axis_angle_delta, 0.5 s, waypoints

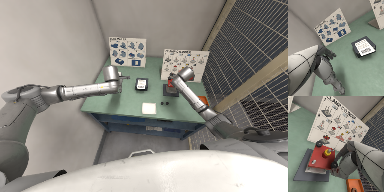R 639 -396 138, -1 -1 -100, 81 -59 0, 14, tips 15 29 134, 17 71 135, 7 47 74, -11 43 65. L 642 82 209, 0 0 -100, -100 0 0, 104, tips 9 10 133, 25 -112 135, 6 -113 135, -11 -113 131. Base. Camera 128 -12 755, 57 -9 -82, -16 -99 0

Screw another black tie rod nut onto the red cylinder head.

right position: 0.0 -0.1 -0.1; rotation: 0.01 0.01 1.00 64.6; gripper: 1.2; thumb: 0.1 0.3 0.1; index: -0.1 0.0 0.1; middle: 0.0 0.0 0.6; ring: 0.0 0.0 0.6
left position: 0.0 -0.1 0.0
base: 0.0 0.0 0.0
